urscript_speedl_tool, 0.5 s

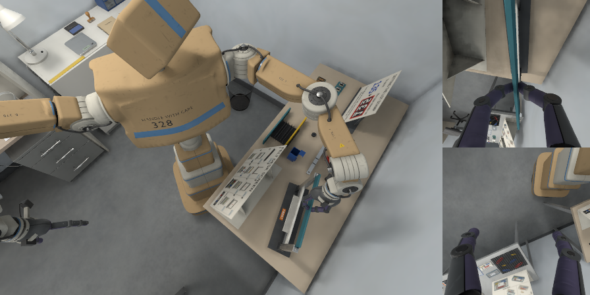R -563 702 27, 0 100 0, 93 0 36, 126, tips 0 -74 146, 0 74 147. L 295 827 113, -15 97 -21, 90 5 -43, 0, tips 0 8 144, 0 -8 145. Base. Camera 1149, -5 91 41, 100 5 0

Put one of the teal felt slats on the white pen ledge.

speedl(in_tool([0.000, 0.000, 0.000, 0.00, 0.00, 0.00]), a=5) # right
rq_move(0) # right
set_thumb([0.000, 0.000, 0.000]) # right
set_index([0.000, 0.000, 0.000]) # right
speedl(in_tool([0.037, 0.007, 0.135, 0.01, 0.01, 0.00]), a=5) # left
rq_move(255) # left
set_thumb([0.000, 0.000, 0.000]) # left
set_index([0.000, 0.000, 0.000]) # left
set_base([0.000, 0.000, 0.000])
